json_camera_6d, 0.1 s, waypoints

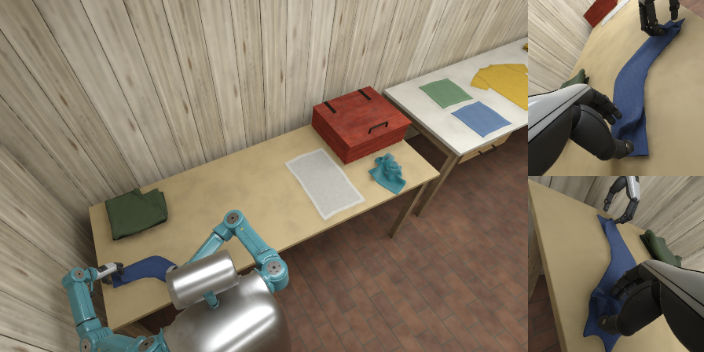R -400 488 1506, 4 62 79, -86 -38 34, 40, tips 15 19 124, 21 74 125, 4 75 125. L -693 476 1508, 4 61 79, -59 65 -48, 40, tips 15 -19 124, 21 -74 126, 4 -74 125. Base. Camera 2299, -4 -62 -78
{"right": {"position": [-0.400, 0.488, 1.506], "rotation": [-0.507, 0.689, -0.518, -0.861, -0.379, 0.339], "gripper": 0.040, "thumb": [0.015, 0.019, 0.124], "index": [0.021, 0.074, 0.125], "middle": [0.004, 0.075, 0.125]}, "left": {"position": [-0.693, 0.476, 1.508], "rotation": [0.804, 0.451, -0.388, -0.593, 0.648, -0.478], "gripper": 0.040, "thumb": [0.015, -0.019, 0.124], "index": [0.021, -0.074, 0.126], "middle": [0.004, -0.074, 0.125]}, "base": [0.000, 0.000, 0.000]}

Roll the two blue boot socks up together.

{"right": {"position": [-0.400, 0.485, 1.502], "rotation": [-0.508, 0.691, -0.514, -0.860, -0.378, 0.342], "gripper": 0.041, "thumb": [0.015, 0.019, 0.124], "index": [0.021, 0.075, 0.125], "middle": [0.004, 0.075, 0.125]}, "left": {"position": [-0.692, 0.471, 1.497], "rotation": [0.804, 0.448, -0.391, -0.594, 0.645, -0.481], "gripper": 0.040, "thumb": [0.015, -0.019, 0.124], "index": [0.021, -0.075, 0.125], "middle": [0.004, -0.075, 0.125]}, "base": [0.000, 0.000, 0.000]}
